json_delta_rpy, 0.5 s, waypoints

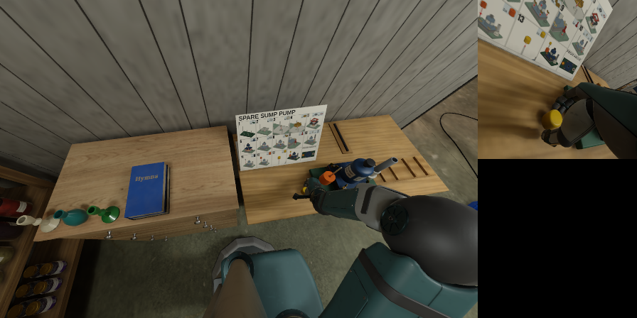R 302 427 872, 0 0 -100, 52 86 0, 44, tips 15 17 124, 23 77 125, 7 76 125. Base. Head 83 62. Camera -52 237 1635, 6 47 -88, 99 -12 0

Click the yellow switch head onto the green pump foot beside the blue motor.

{"arm": {"position": {"x": 0.1, "y": 0.1, "z": 0.2}, "rotation": {"roll": 0.1, "pitch": 0.1, "yaw": 0.1}, "grip": 0.29, "thumb": {"thumb_x": 0.1, "thumb_y": 7.2, "thumb_z": 0.0}, "index": {"index_x": 0.0, "index_y": -9.9, "index_z": 0.0}, "middle": {"middle_x": 0.0, "middle_y": -9.9, "middle_z": 0.0}}, "base": {"forward": -0.1, "left": 0.0, "turn_left": 0.0}}
